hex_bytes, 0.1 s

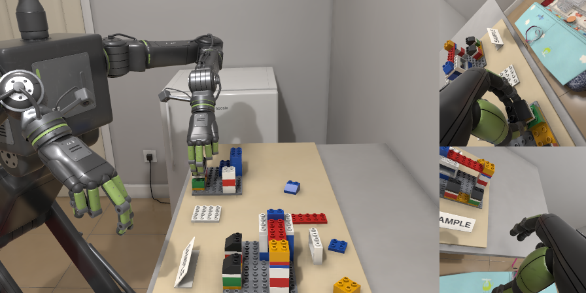R -208 339 579, 0 100 0, 87 0 -49, 84, tips 14 -3 124, 23 96 126, 6 96 126, -10 40 66, -22 39 59. L -72 432 964, 3 100 0, 7 0 100, 26, tips 16 -25 124, 23 -66 126, 6 -66 125, -10 -43 56, -22 -41 51. Base. Camera 1312, -2 36 93, 100 5 0

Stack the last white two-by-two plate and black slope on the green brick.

80080080080080080020580080080080080080080080080080080080080080080081E81A8297F982C81CE31800800800800800800800800800800800800800800800800800800
